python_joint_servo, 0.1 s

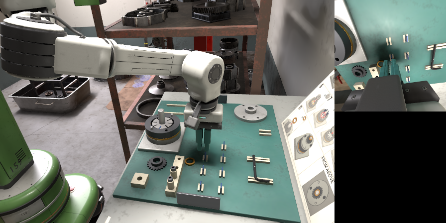R joints 58 95 -109 110 89 -71 -38, 829 -111 65, -1 1 -100, 100 -1 -1, 9. Torso joints 356. Base. Camera 877 -651 507, -22 83 -52, 97 21 -8
arm.servo_j([1.004, 1.664, -1.898, 1.921, 1.558, -1.233, -0.655])
arm.gripper.move(0.009)
torso.move(0.356)
base.move(0.000, 0.000, 0.000)

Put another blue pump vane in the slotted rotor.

arm.servo_j([0.994, 1.634, -1.921, 1.895, 1.522, -1.218, -0.660])
arm.gripper.move(0.010)
